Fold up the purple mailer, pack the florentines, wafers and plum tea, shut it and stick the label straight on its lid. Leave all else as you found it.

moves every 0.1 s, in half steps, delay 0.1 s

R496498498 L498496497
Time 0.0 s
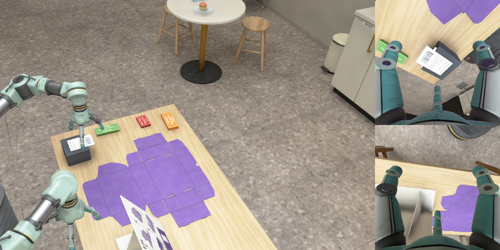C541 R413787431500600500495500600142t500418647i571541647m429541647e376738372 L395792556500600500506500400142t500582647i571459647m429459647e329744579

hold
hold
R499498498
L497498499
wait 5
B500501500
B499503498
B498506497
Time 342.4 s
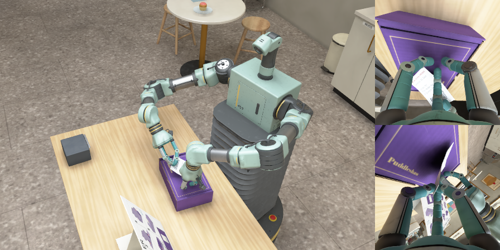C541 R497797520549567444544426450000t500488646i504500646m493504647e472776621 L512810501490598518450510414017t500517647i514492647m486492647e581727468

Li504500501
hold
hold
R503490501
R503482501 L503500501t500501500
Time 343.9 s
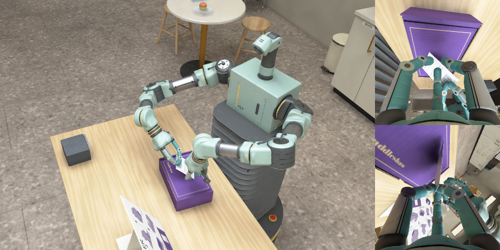C541 R502793516563563455554422469000t500488646i504500646m493504647e473773610 L518794504487595527441514420018t500517647i516492647m486492647e591721465

R513514490495478499500
R504530495
R497538499498498501500 L503498501
R493536500
R492534498
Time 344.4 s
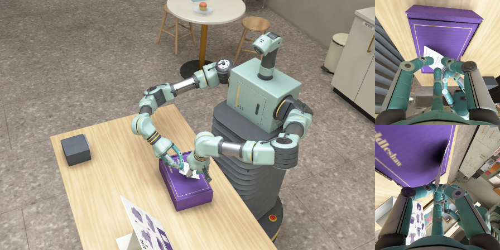C541 R504798514569561461557421478000t500488646i504500646m493504647e474775606 L518793504488595528440516421018t500517647i515491647m486492647e591721465

R491534496
R491532496
R489528497
R493522500
R495518499
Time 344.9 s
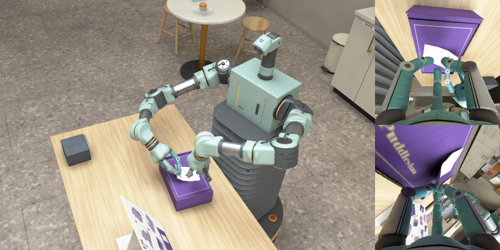C541 R501806513569561460557421478000t500488646i504500646m493504647e475777605 L518793504488595528440516421018t500517647i515491647m486492647e591721465

R498512501
hold
hold
hold
R506486503
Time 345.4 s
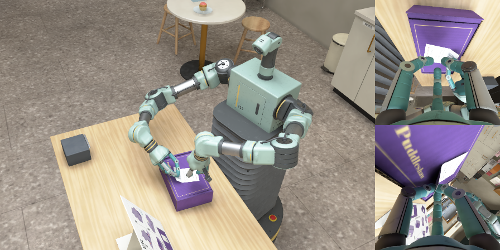C541 R500807513569561460557421478000t500488646i504500646m493504647e475778605 L518793504488595528440516421018t500517647i515491647m486492647e591721465

R511474503
R515462505
R516458504500498500500
R516460504500492500500
R514466504500482500500
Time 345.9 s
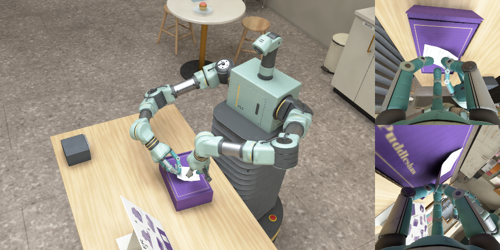C541 R503801513569561461558421479000t500488646i504500646m493504647e474775605 L518792504488595528440516421018t500517647i515491647m486492647e591721465

R513480502500472500500
R509492499500468500500
R503506498500476500500
R498516497
R494524497
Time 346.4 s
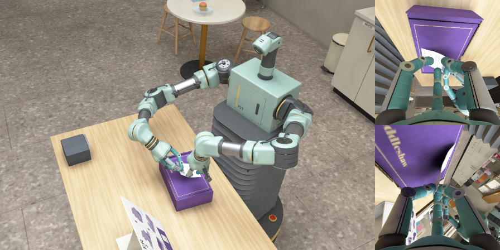C541 R504800513575561474560421489000t500488646i504500646m493504647e475770598 L518793504488595528440516421018t500517647i515491647m486492647e591721465

R492526498
R493524500
R495522499
R496520498
R496516498
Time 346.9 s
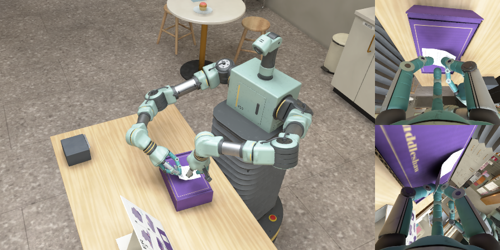C541 R502806512575561474560421489000t500488646i504500646m493504647e476772596 L518793504488595528440516421018t500517647i515491647m486492647e591721465

R497510499
hold
hold
hold
L495514524495496499500t500503500i502499500m497498500
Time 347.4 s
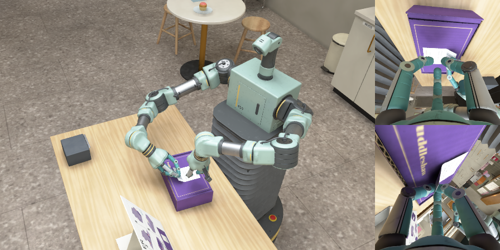C541 R501807512575561474560421489000t500488646i504500646m493504647e476773596 L518793504488595528440516421018t500517647i515491647m486492647e591721465

L492530546492494498500e457500522
L488544567490492494500e440502532
L487544570490490494500e438504536
L487546570490490494500e435508540
L489544564491490496500
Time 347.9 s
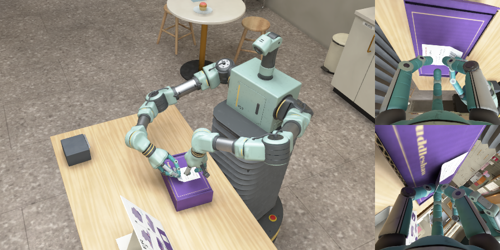C541 R501807512575561474560421489000t500488646i504500646m493504647e476773596 L516801515490597521445512417023t500520647i517490647m483490647e580721471

L492538546
L497528523496496500500
L501522506
L503518501
L503514501
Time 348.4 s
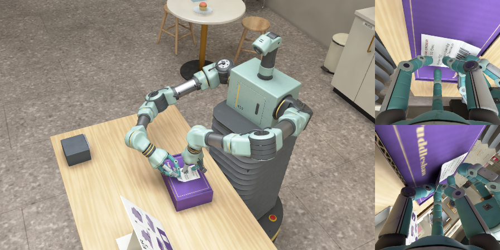C541 R501807512575561474560421489000t500488646i504500646m493504647e476773596 L514808521490598518448510415024t500520647i517490647m483490647e574723474

L503510501
L502508499
L503508501
hold
L503506501i501499501
